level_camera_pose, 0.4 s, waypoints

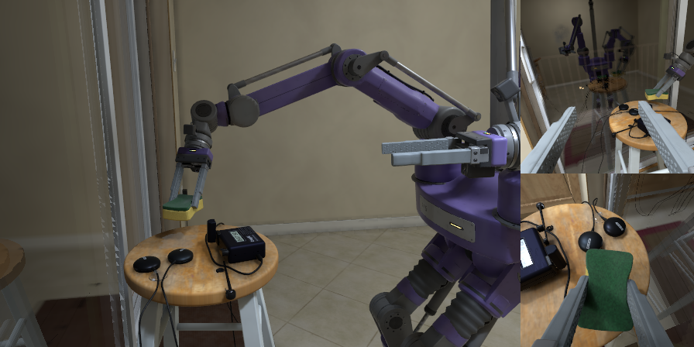R -180 284 847, -15 77 -62, -97 0 23, 46. L 202 111 559, -98 10 15, 15 1 99, 80. Camera 1110, 0 25 97, 100 0 0
R455571462485577438403500523046 L550528390402510515515501599080

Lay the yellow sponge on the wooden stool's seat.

R455568462485576437402500522045
